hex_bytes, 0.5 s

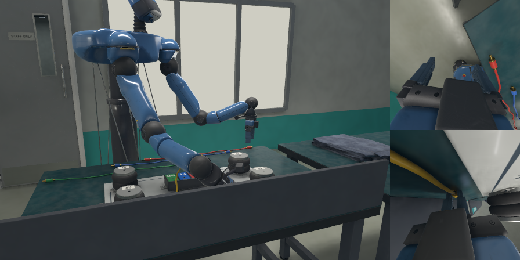R 183 479 837, 75 66 0, 1 0 100, 14. L 337 465 1635, 0 100 0, -40 0 -92, 94. Base. Camera 499, 0 24 97, 100 1 0

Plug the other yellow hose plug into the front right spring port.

6F0837732800969609FF6800800800800800800000800800800
